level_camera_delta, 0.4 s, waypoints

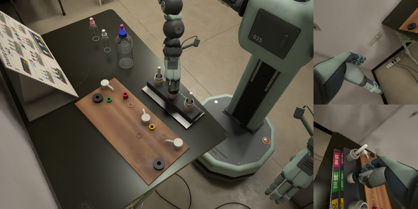R 72 721 569, 0 100 -1, -3 -1 -100, 7, tips 13 29 103, 19 50 104, 5 47 103, -8 34 53. L 313 611 195, 0 100 0, 73 0 69, 81, tips 13 10 103, 18 -89 104, 3 -89 105, -11 -90 102. Base. Camera 827, 1 83 56, 100 -1 0

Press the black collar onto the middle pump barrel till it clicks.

R499509502502500500493t500505499i500498500m500500501r500500497 L498501499500500500500 B500500500
